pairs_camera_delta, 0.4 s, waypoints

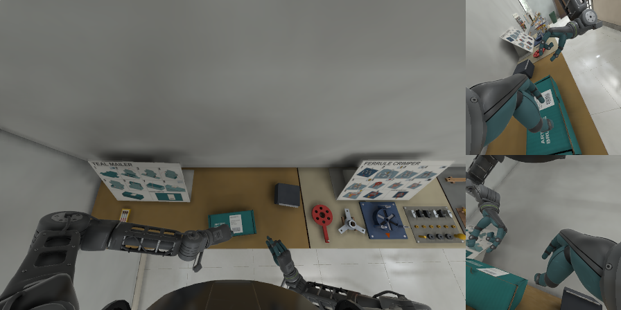R 164 398 716, -51 -55 66, -5 -75 -66, 22, tips 14 21 124, 15 73 125, 6 43 74, -10 40 66. L -44 373 730, 1 36 93, -96 26 -9, 26, tips 15 -19 125, 15 -76 125, 6 -44 74, -10 -40 66. Base. Head 0 69. Camera 1695, 0 -36 -93

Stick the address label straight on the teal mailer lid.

R: position x=+0 y=+0 z=+0 grip=-1 thumb thumb_x=+0 thumb_y=+0 thumb_z=+0 index index_x=+0 index_y=+0 index_z=+0 middle middle_x=+0 middle_y=+0 middle_z=+0 ring ring_x=+0 ring_y=+1 ring_z=-1 | L: position x=-89 y=+12 z=-26 rotation rx=-0.1 ry=+0.0 rz=+0.0 grip=+1 thumb thumb_x=+0 thumb_y=+0 thumb_z=+0 index index_x=+0 index_y=+0 index_z=+0 middle middle_x=+0 middle_y=+0 middle_z=-1 ring ring_x=+0 ring_y=+0 ring_z=+0
